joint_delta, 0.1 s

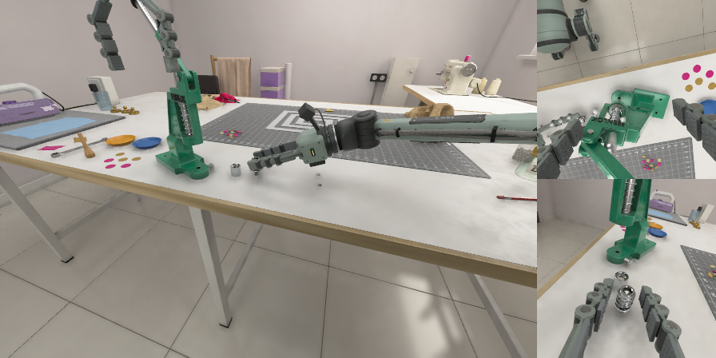R joints 103 18 -111 81 -1 36 -86, 573 190 46, -10 92 -37, 99 11 0, 40. L joints -15 135 33 82 133 -104 17, 480 374 241, 0 0 -100, 0 100 0, 116. Torso joints 169. Camera 153 28 271, 80 26 -53, 31 -95 0

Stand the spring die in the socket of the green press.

R500501500501500499500460
